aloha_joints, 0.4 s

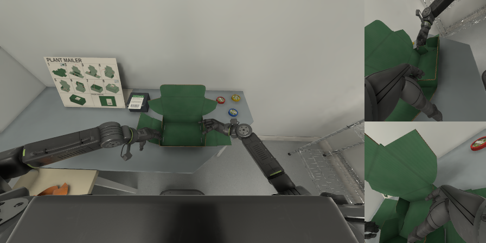R joints 4 32 -19 95 95 -47 28, 459 -103 87, -17 97 -18, 93 10 -35, 57, tips 13 -11 103, 13 80 106, 5 37 62, -8 34 55, -18 33 50. L joints 40 68 -72 134 48 -45 15, 355 150 103, 1 0 -100, -58 81 -1, 81, tips 12 10 103, 17 -89 104, 3 -90 105, -10 -90 102, -23 -88 86. Torso joints 778. Base. Head 0 56. Camera 120 2 636, 56 0 -83, 0 -100 0
[0.697, 1.189, -1.251, 2.339, 0.835, -0.792, 0.266, 1.00, 0.012, 0.010, 0.103, 0.017, -0.089, 0.104, 0.003, -0.090, 0.105, -0.010, -0.090, 0.102, -0.023, -0.088, 0.086, 0.067, 0.559, -0.331, 1.659, 1.652, -0.818, 0.490, 0.70, 0.013, -0.011, 0.103, 0.013, 0.080, 0.106, 0.005, 0.037, 0.062, -0.008, 0.034, 0.055, -0.018, 0.033, 0.050, 0.778, 0.000, 0.000, 0.000, 0.001, 0.977]

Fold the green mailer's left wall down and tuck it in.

[0.706, 1.131, -1.260, 2.242, 0.870, -0.775, 0.211, 1.00, 0.013, 0.011, 0.103, 0.017, -0.089, 0.104, 0.003, -0.090, 0.105, -0.010, -0.090, 0.102, -0.023, -0.088, 0.086, 0.075, 0.555, -0.334, 1.639, 1.656, -0.825, 0.491, 0.76, 0.013, -0.010, 0.103, 0.010, 0.089, 0.102, 0.006, 0.037, 0.063, -0.009, 0.034, 0.055, -0.018, 0.033, 0.050, 0.777, 0.000, 0.000, 0.000, 0.002, 0.977]
